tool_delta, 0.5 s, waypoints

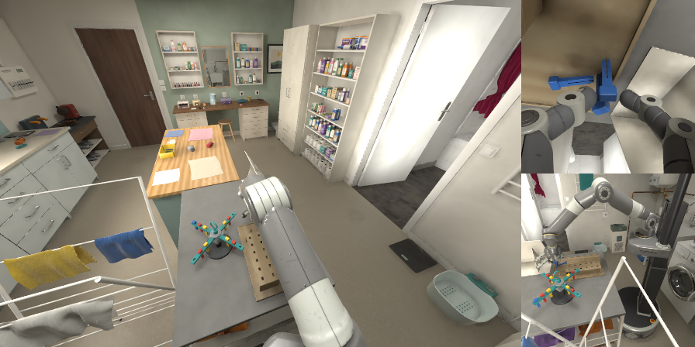R 21 794 683, 29 92 25, -53 -6 85, 25, tips 0 -25 176, 30 123 159, 0 23 178, -30 124 157. Base. Camera 1737, 0 58 81, 100 0 0

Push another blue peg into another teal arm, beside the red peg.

R502499504500500500490t500505500i500502498m500495500r500500501 B500500500
